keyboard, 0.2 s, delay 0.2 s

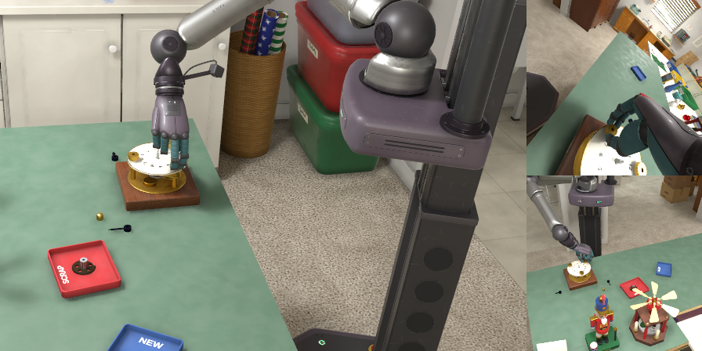R -92 880 1411, 0 100 1, 19 1 -98, 14, tips 14 32 124, 24 60 125, 6 62 125, -10 43 56, -22 42 51. Base. Camera 977, 6 54 84, 99 -11 0

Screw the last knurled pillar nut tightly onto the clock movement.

> d1 s1 e18 thumb -1 -9 2 index 1 6 1 middle 0 5 1
